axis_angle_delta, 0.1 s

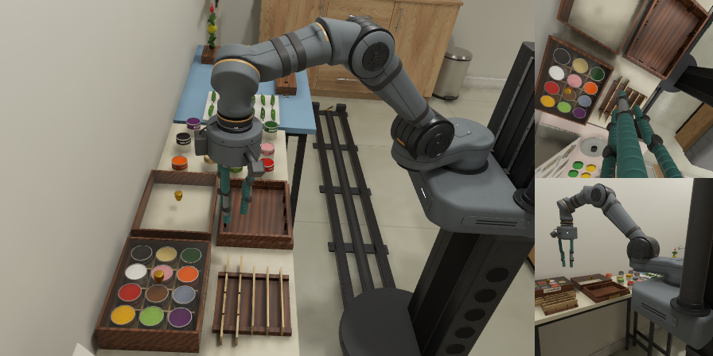R 600 240 197, 0 -1 -100, -31 -95 1, 35. Base. Camera 568 940 802, -4 -80 -60, -100 -1 7

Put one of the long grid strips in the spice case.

position: 0.2 4.8 -2.5; rotation: 0.00 -0.12 -0.99 4.0; gripper: 2.2
base: 0.0 0.0 0.0
